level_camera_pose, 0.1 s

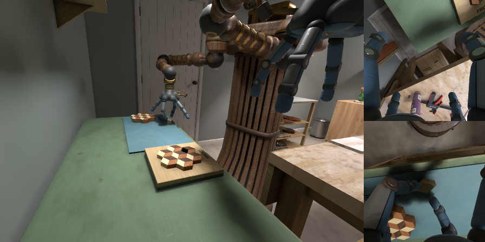R -74 309 1086, 0 100 0, -51 0 -86, 39, tips 0 -29 179, 146 0 158, 0 29 179, -146 0 157. L 246 42 315, 0 100 0, -59 0 81, 195, tips 0 110 179, 110 0 179, 0 -110 179, -110 0 179. Base. Camera 377, 1 30 95, 100 -4 0
R482577522500600500449500414039t500500500i500500500m500500500r500500500 L562511329500600500441500581195t500500500i500500500m500500500r500500500 B500500500

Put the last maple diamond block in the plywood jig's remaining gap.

R482577521500600500449500414039i501500499 L561511329500600500441500581195
